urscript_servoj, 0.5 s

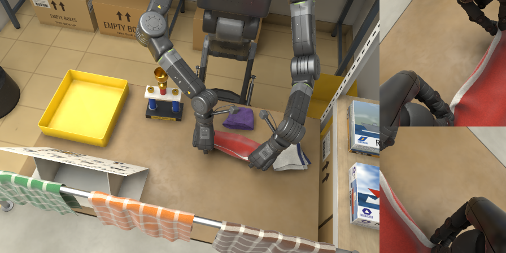R joints 80 7 -111 63 73 -51 58, 540 13 47, -28 0 -96, 95 17 -27, 0, tips 15 36 125, 24 50 126, 6 50 125, -10 43 56, -22 42 51. L joints 44 17 -23 58 48 -79 -26, 560 195 46, -28 0 -96, -76 62 22, 0, tips 15 -38 125, 21 -45 123, 6 -52 125, -10 -43 56, -22 -42 51. Torso joints 392. Base. Camera 1177 70 1173, -53 -11 -84, -22 98 1
servoj([1.3903, 0.1222, -1.9291, 1.0999, 1.2662, -0.8879, 1.0179]) # right
rq_move(255) # right
set_thumb([0.015, 0.036, 0.125]) # right
set_index([0.024, 0.050, 0.126]) # right
set_middle([0.006, 0.050, 0.125]) # right
set_ring([-0.010, 0.043, 0.056]) # right
set_little([-0.022, 0.042, 0.051]) # right
servoj([0.7684, 0.3020, -0.4062, 1.0210, 0.8373, -1.3836, -0.4509]) # left
rq_move(255) # left
set_thumb([0.015, -0.038, 0.125]) # left
set_index([0.021, -0.045, 0.123]) # left
set_middle([0.006, -0.052, 0.125]) # left
set_ring([-0.010, -0.043, 0.056]) # left
set_little([-0.022, -0.042, 0.051]) # left
set_torso([0.392])
set_base([0.000, 0.000, 0.0000])

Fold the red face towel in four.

servoj([1.5401, 0.2365, -1.9843, 1.5352, 0.9478, -0.9736, 1.4452]) # right
rq_move(254) # right
set_thumb([0.019, 0.073, 0.108]) # right
set_index([0.018, 0.033, 0.118]) # right
set_middle([0.005, 0.035, 0.116]) # right
servoj([0.5891, 0.4195, -0.3476, 1.5166, 0.8173, -1.4174, -0.2976]) # left
set_thumb([0.020, -0.075, 0.107]) # left
set_index([0.019, -0.034, 0.118]) # left
set_middle([0.004, -0.034, 0.116]) # left
set_ring([-0.010, -0.044, 0.056]) # left
set_little([-0.021, -0.041, 0.051]) # left
